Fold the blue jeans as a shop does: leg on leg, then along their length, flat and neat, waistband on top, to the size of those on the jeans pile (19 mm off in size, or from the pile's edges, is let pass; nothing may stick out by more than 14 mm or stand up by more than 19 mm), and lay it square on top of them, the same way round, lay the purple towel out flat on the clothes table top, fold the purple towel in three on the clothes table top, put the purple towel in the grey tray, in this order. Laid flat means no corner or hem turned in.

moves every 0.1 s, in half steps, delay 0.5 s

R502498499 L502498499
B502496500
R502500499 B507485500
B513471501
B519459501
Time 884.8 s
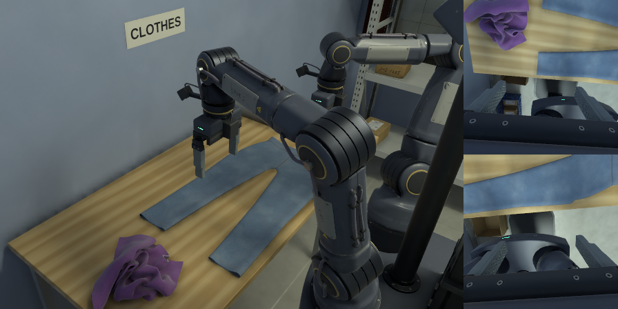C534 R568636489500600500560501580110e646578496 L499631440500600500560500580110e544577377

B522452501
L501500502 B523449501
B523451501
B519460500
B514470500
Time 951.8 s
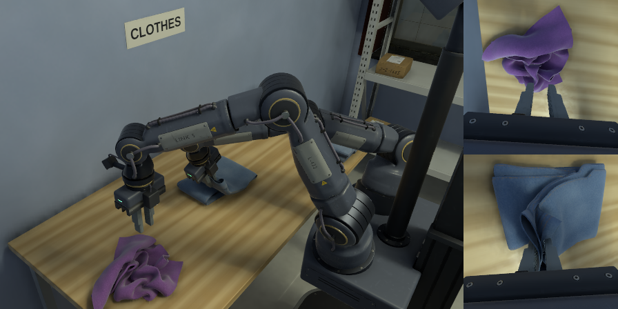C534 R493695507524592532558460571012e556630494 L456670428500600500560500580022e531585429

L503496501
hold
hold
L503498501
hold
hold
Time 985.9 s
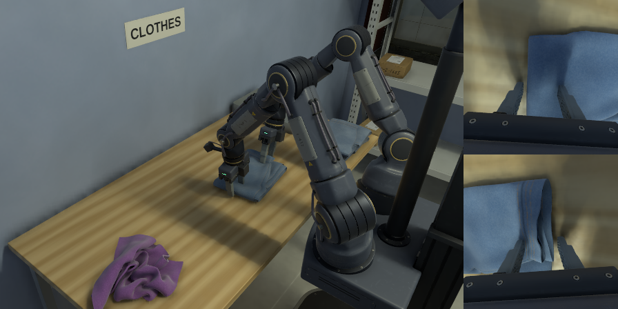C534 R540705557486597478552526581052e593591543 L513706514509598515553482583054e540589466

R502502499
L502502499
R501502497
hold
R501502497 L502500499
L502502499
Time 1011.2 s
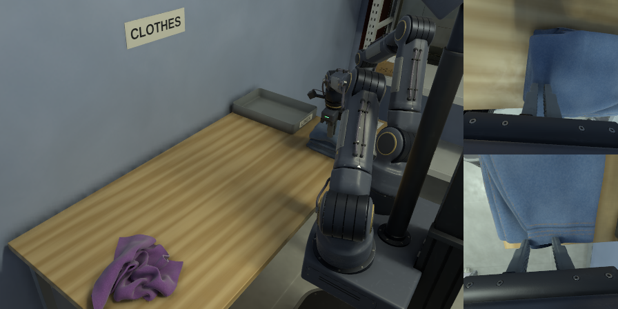C534 R633687617500600500420500560035e641584552 L601688576510599514559483579009e592605493

hold
hold
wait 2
L498498496
hold
hold
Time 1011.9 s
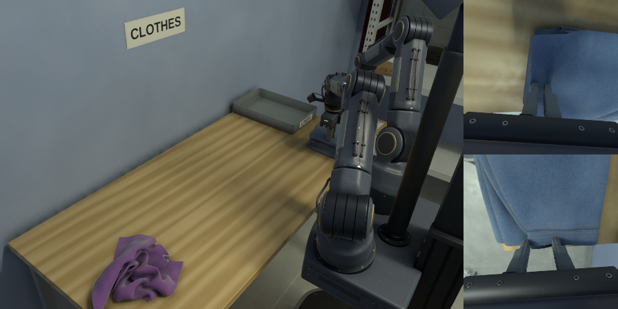C534 R633689617500600500420500560035e641585554 L601691576510599514559483579008e592606494

hold
R501502497 L501502497
R501508497 L502508499
R500512496 L502512499
R500512496 L502512499
R501512497 L502512499
R499510498 L502514499
R499510498 L502516499
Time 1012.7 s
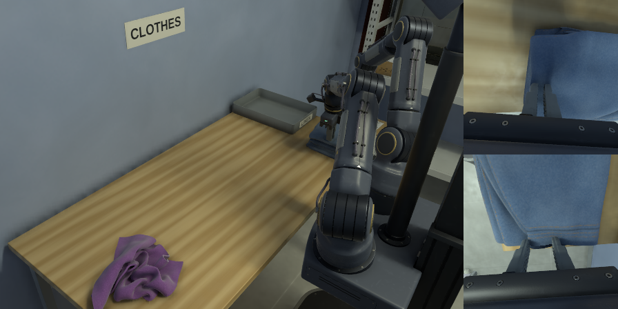C534 R633690617500600500420500560035e640585554 L601692576510599514559483579008e592606494

R501512497 L504518498
R501514497 L504520500
R499516498
R499516498 L502522499
R500516496 L501522497499500498500
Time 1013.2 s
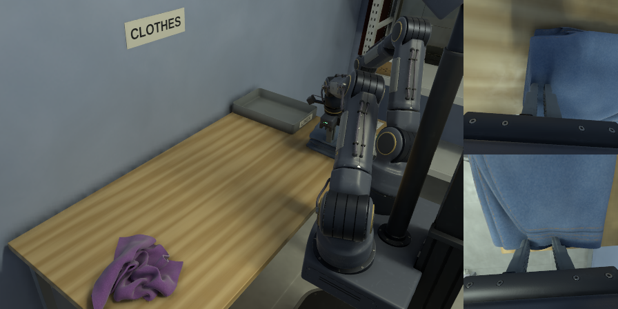C534 R633692617500600500420500560035e640586556 L601693576510599514559483579008e592607495

L498522496
R500518496 L497522495
L497524495
hold
hold
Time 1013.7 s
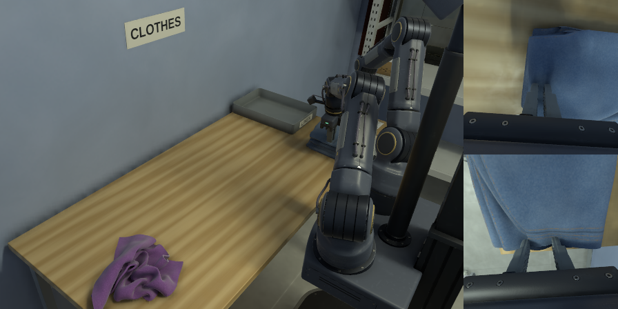C534 R633693618499600501420499560035e640586556 L601694577510598515559482579008e592607495

hold
hold
R501520497 L495526496
hold
R500518496
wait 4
R499512498 L497518495
R499504498 L497510495
R499498498 L495502496
R498490496 L495494496498502501500
R498482496 L498486496
R500476496499500498500 L498476496
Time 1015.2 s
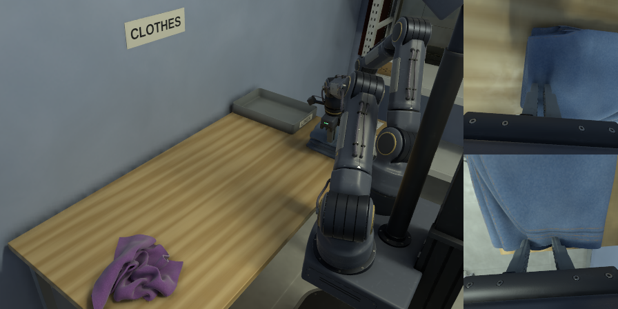C534 R633693617499600501420498560035e640586556 L602694577511598515558481579008e592607495

R501472497 L498472496500500500500
R501470497499500498500 L500470496
R501470497 L499472494
R499472498499502498500 L499472494498500501503
R499472498499508498500 L496472493
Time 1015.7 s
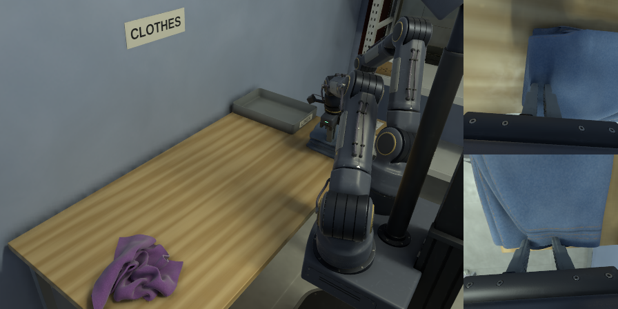C534 R633691618500600500420500560035e640585555 L601692576510599513559483579008e591607495

R500472496500514500503 L493472490498500501507
R503472492502522499500 L487474484496500502500
R503472487502526499505 L479474477496500505512
R503472485500528500500 L471474470496500505500
R504472482500528500500 L465472462497500504504
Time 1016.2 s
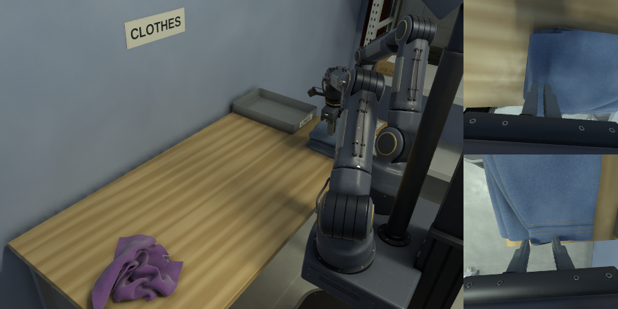C534 R633683617501600499420501560035e641584552 L601685576510599513559484579009e591604493

R504472478500530500500 L456474453496500502500
R506472472500530500503 L448474448495500503505
R507474470502528499500 L441474443496500505500
R508476467502528499500 L437476438496500505505
R509476464500528500500 L434478433495500503500
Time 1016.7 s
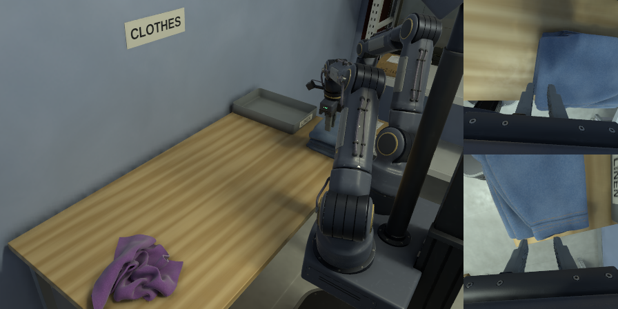C534 R633676616501600499433501575040e643581547 L596678571508599510559488580021e589600490

R509476464500526500503 L430478430495500503504e475464452
R508476462500526500500 L424478427496500505500e475466448
R509480461499524498500 L426480426497500504503e473470448
R509482461499524498500 L426482426496500502500
R509482461500522500500 L426484426495500503504
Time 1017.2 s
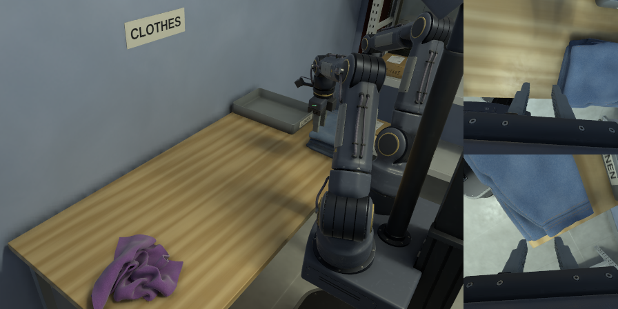C534 R635669609501600500456501590043e648579539 L582671557505600506560492580035e583589479

R509484461500520500500 L428486429
R509486464500520500503 L431486432497500504500
R509486464500518500500 L435488435497500504500
R509488466500518500504 L439490439496500502505
R508490471500516500500 L444490443496500502500
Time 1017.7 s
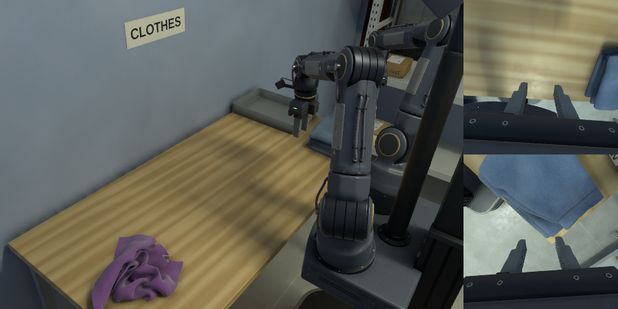C534 R637664599502600499479501598046e655577529 L563666538503600503560496580042e575580464

R505492475500512500500 L449492450
R504494482500506500500 L470496468
hold
L499500498498500501500
hold
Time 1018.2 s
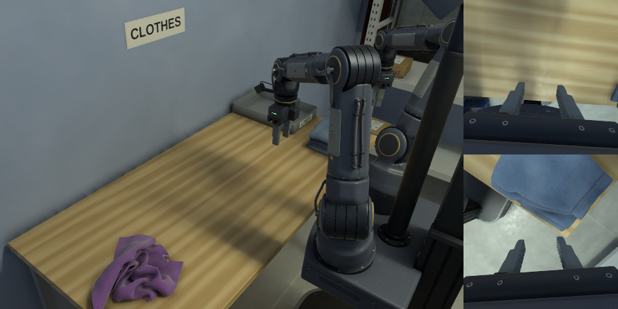C534 R640660590501600499497501600050e661577520 L545663521501600500560499580051e568576451

hold
hold
B500504500
B500515500
L500498496 B500531500
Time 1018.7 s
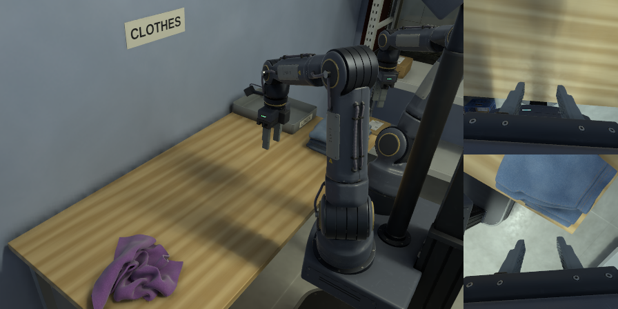C534 R641659587501600499502501600050e662577516 L538662514500600499560501580051e565575447

B500545501
B500554501
B500555500
B500553500
B500544501
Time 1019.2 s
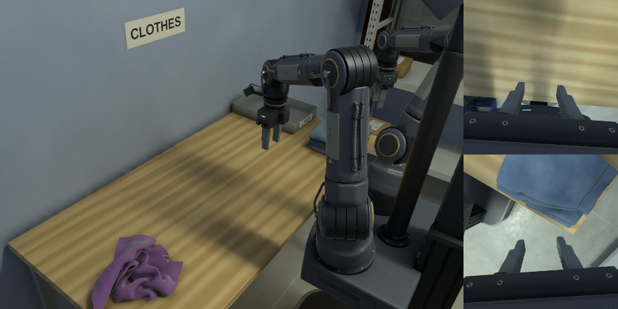C534 R640660586501600499502501600050e661577514 L537662513500600498560502580051e564575445

B500531501
B500515500
hold
R504502503
hold
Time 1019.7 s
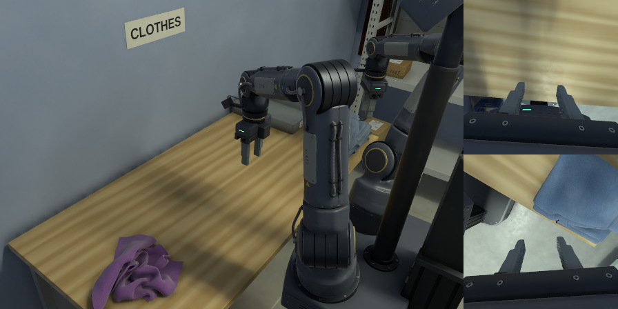C534 R623659563501600499502501600050e645577493 L520662490500600499560501580051e548575423

hold
R485498488 L488498490500498500500
R472498481 L477496482500496500500
R463498476 L472496476500496500500
R462498475501502502500 L471496474500496500500
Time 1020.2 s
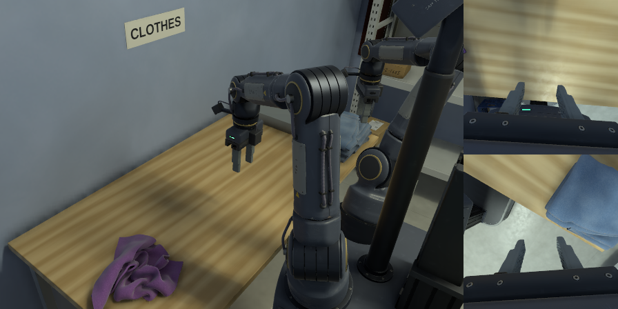C534 R618659557501600499502501600050e640577486 L516662484500600499560501580051e543575417

R459500472 L467496474500494500500
R456500471 L464496474500492500500
R452500468498500501500 L463496472500494500500
R452500468 L461496468501494502497
R449500466499502503500 L456496467499492503500
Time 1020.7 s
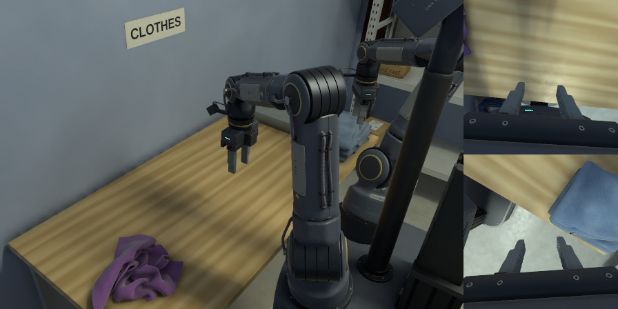C534 R613659554501600499502501600050e641578485 L512661481500600498558501581051e542575415

R446500465 L456498467498492501500
R444502461 L453496466500492500500
R444502461499500503497 L451496462500492500500
R441502460 L450498460500490500500
R440504457499502503500 L448498459499490503500
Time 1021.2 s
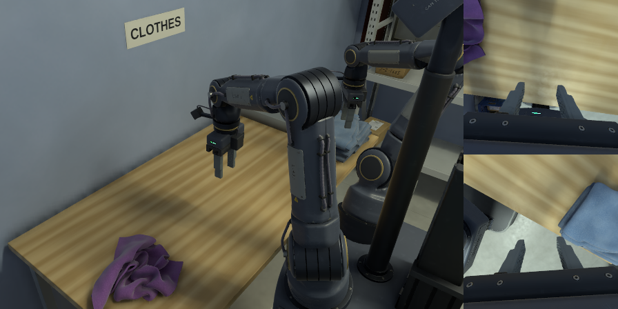C534 R601660546500600499503501600050e642578485 L502660474500600499553501585051e539574411

R439504455 L448498459499490503500
R438504453 L447498458500490500500
R435504452499502503500 L447498458500490500500
R433504449 L446498456498490501497
R433504449499502503500 L446498456499490503500e489504505
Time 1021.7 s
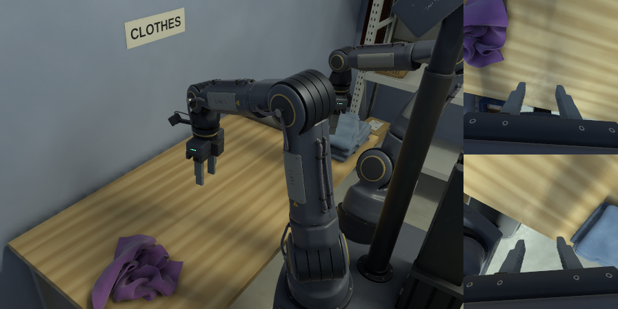C534 R586660537499600498504502600050e642578488 L489660464500600498546502589048e535575408

R432506447 L445498454499490503500
R434506446499502503500 L446498456500490500500
R432506443499502503497 L444498452500490500500
R432506443 L447500453498490501500
R434506442499500503500 L448500455498490501500
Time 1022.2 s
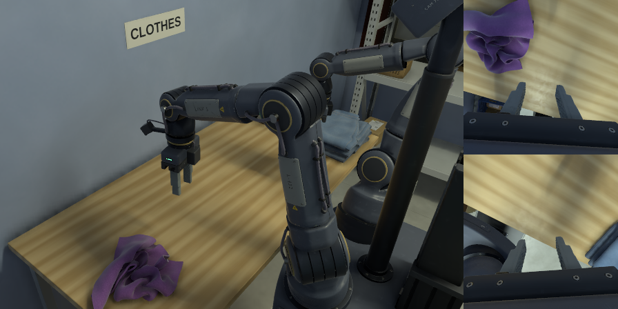C534 R569662524498600498506502600047e638578495 L475660453500600497538503592048e531576406

R433508440500500504500 L448500455498488501500
R431508436 L449500454501488502500
R431510432499502503500 L450502456501488502500
R428510429497502504500 L451502458498488501500
R428512429 L454502459498488501500
